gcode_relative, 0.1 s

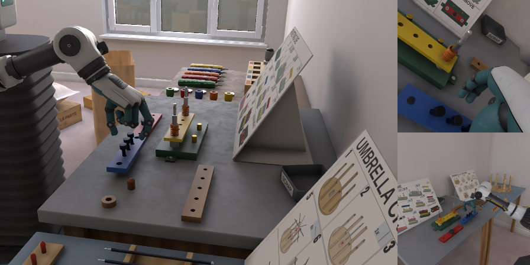R 529 -475 874, 0 0 -100, 99 -17 0, 52, tips 15 14 124, 24 80 125, 7 81 125, -10 41 66, -22 39 59. Base. Camera 675 -1300 1232, 2 92 -40, 100 -1 3

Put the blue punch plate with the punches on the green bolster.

G91 G1 X-0.4 Y-0.3 Z-4.4 A0.1 B0.0 C0.5 S51.4
